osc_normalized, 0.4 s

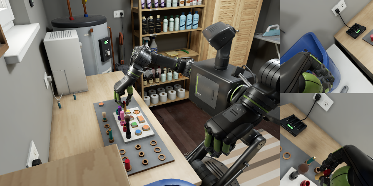R 558 -55 196, 0 0 -100, 100 -1 0, 5, tips 15 36 124, 24 58 125, 6 54 125, -10 41 57, -22 41 51. L 478 419 305, 0 1 -100, -98 19 0, 0, tips 15 -41 123, 24 -49 125, 6 -50 125, -10 -41 61, -22 -40 55. Camera 786 659 674, -34 -80 -49, -91 41 -3

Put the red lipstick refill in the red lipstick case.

[0.005, -0.069, -0.428, -0.005, -0.004, 0.170, 1.00, 0.000, 0.000, 0.000, 0.000, 0.000, 0.000, 0.000, 0.000, 0.000, 0.002, 0.011, -0.002, 0.000, 0.000, 0.000, 0.000, 0.005, -0.002, 0.000, 0.000, 0.000, 1.00, 0.000, 0.000, 0.000, 0.000, 0.000, 0.000, 0.000, 0.000, 0.000, 0.000, 0.000, 0.000, 0.000, 0.000, 0.000]
